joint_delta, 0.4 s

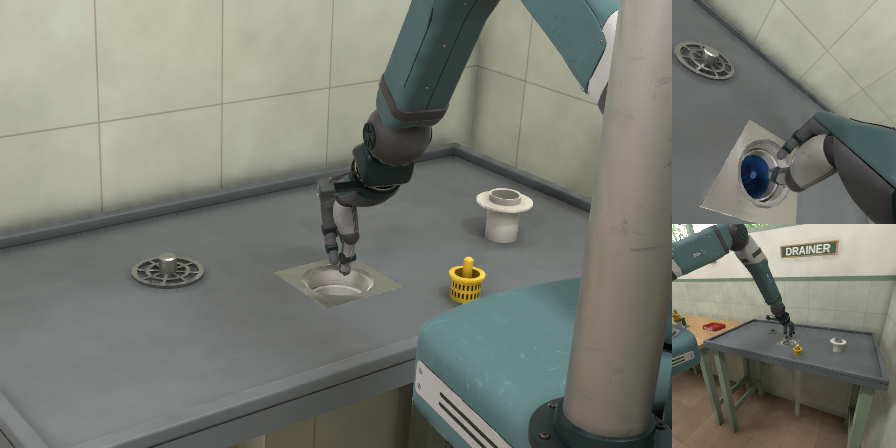R joints 3 55 95 -6 0, 686 -13 878, 0 0 -100, 100 -4 0, 6, tips 15 32 124, 16 63 126, 6 43 73. Torso joints 721. Base. Camera -514 585 1473, 83 -41 -38, -42 -90 4

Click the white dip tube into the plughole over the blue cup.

R544473487541499529t500480500i499519500m500500501 B500500500
